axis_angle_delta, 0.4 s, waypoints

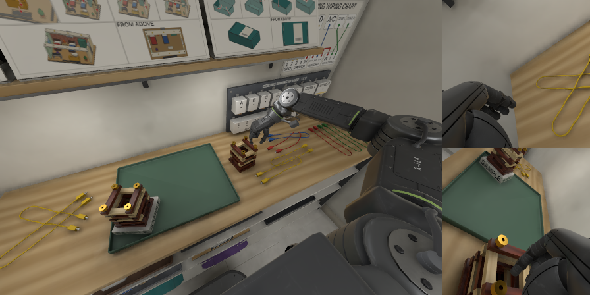R 487 -369 147, 1 0 -100, 33 94 0, 16, tips 13 19 104, 13 60 106, 5 36 62, -8 34 55, -18 33 50. L 401 520 204, 0 0 -100, -97 -26 0, 81, tips 13 10 103, 18 -89 104, 3 -90 105, -11 -90 102, -24 -88 86. Base. Head -25 44. Camera 127 -34 565, 65 -30 -69, -42 -91 0

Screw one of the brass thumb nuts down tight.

right position: 0.0 0.1 0.3; rotation: 0.64 0.77 0.04 0.1; gripper: 1.6; thumb: 0.0 0.0 0.0; index: 0.0 0.0 0.0; middle: 0.0 0.0 0.0; little: 0.1 0.1 0.0
left position: 0.0 0.1 0.0; rotation: -0.99 -0.14 -0.05 0.1; thumb: 0.0 0.0 0.0
base: 0.0 -0.1 0.0
